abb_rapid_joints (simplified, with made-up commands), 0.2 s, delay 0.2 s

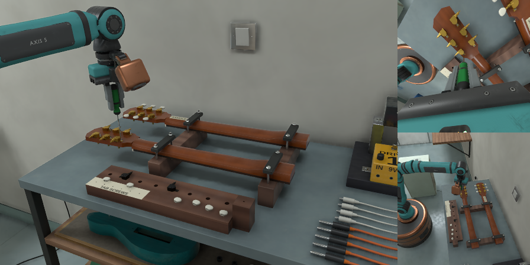R joints 19 11 77 0 93 103, 723 -234 200, -1 0 -100, 85 -53 -1, 20. Base. Camera -72 -845 555, 83 37 -42, 39 -92 -4
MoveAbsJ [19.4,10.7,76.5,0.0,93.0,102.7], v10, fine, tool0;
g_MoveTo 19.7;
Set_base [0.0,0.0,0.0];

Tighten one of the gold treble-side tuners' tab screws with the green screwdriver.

MoveAbsJ [19.3,10.6,76.5,-0.3,92.7,46.7], v10, fine, tool0;
g_MoveTo 0.4;
Set_base [-0.2,0.0,0.0];
